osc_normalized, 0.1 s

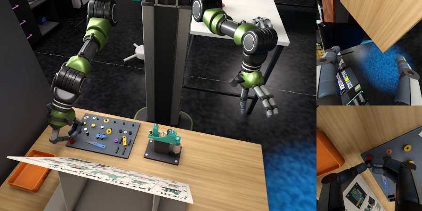R 575 -245 887, 6 -3 -100, -92 38 -7, 8, tips 0 -13 129, 12 12 131, -12 12 130. L 413 403 1009, 61 33 -72, -63 -34 -69, 126, tips 0 75 145, 12 -74 147, -12 -74 147. Base. Camera 952 165 1533, -68 -13 -72, -20 98 1

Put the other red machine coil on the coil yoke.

[0.000, 0.001, 0.007, 0.000, 0.000, 0.000, 1.00, 0.000, 0.000, 0.000, 0.000, 0.000, 0.000, 0.000, 0.000, 0.000, 0.000, 0.000, 0.000, 0.000, 0.000, 0.000, -1.00, 0.000, 0.000, 0.000, 0.000, 0.000, 0.000, 0.000, 0.000, 0.000, 0.000, 0.000, 0.000]
